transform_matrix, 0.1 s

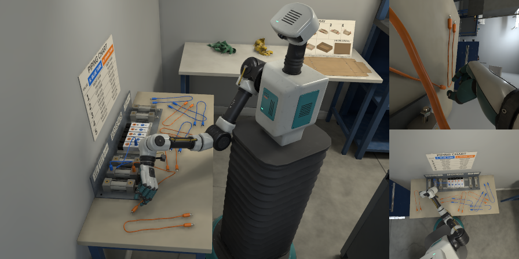R 606 -52 907, 69 17 -71, -23 97 0, 15, tips 15 26 124, 16 67 125, 7 43 74, -10 40 66, -21 39 59. Base. Camera 767 722 1864, -36 -70 -61, -89 45 2
matrix: -0.690 -0.234 0.685 0.606 -0.165 0.972 0.166 -0.052 -0.705 0.002 -0.709 0.907; gripper: 0.015; thumb: 0.015 0.026 0.124; index: 0.016 0.067 0.125; middle: 0.007 0.043 0.074; ring: -0.010 0.040 0.066; little: -0.021 0.039 0.059
base: 0.000 0.000 0.000

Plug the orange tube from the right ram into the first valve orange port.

matrix: -0.690 -0.232 0.685 0.608 -0.164 0.973 0.165 -0.052 -0.705 0.002 -0.709 0.905; thumb: 0.015 0.025 0.124; index: 0.015 0.067 0.125
